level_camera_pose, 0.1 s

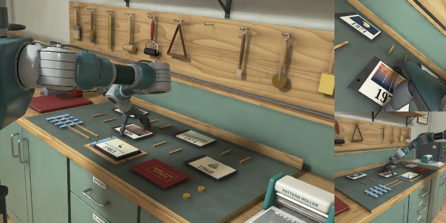R -120 582 1484, -2 100 5, 69 -2 72, 96, tips 11 -13 122, 24 127 113, 4 116 126, -15 127 113, -28 77 109. Base. Camera 612, 2 31 95, 100 -6 0
R470645621498600505569498572096t500500500i500500500m500500500r500500500l500500500 B500500500

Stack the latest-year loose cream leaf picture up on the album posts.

R470647621497600504569499572096t500506502m500496501l499501500
